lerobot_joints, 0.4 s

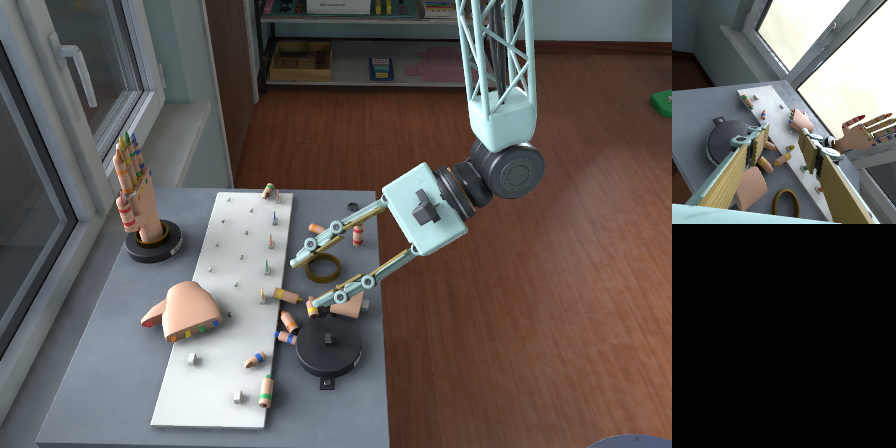R joints 27 69 128 -37 -71 -49, 779 -171 905, 82 22 -53, 51 -69 51, 60. Torso joints 329. Base. Camera 741 404 1544, 1 -74 -67, -100 -2 1
{"j1.pos": 27.4, "j2.pos": 69.1, "j3.pos": 127.6, "j4.pos": -37.1, "j5.pos": -71.2, "j6.pos": -48.5, "grip.pos": 34, "t1.pos": 329.1, "forward.pos": 0.0, "left.pos": 0.0, "turn_left.pos": 0.0}

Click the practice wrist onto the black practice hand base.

{"j1.pos": 22.7, "j2.pos": 69.7, "j3.pos": 133.8, "j4.pos": -20.4, "j5.pos": -74.0, "j6.pos": -27.8, "grip.pos": 34, "t1.pos": 329.1, "forward.pos": 0.0, "left.pos": 0.0, "turn_left.pos": 0.0}
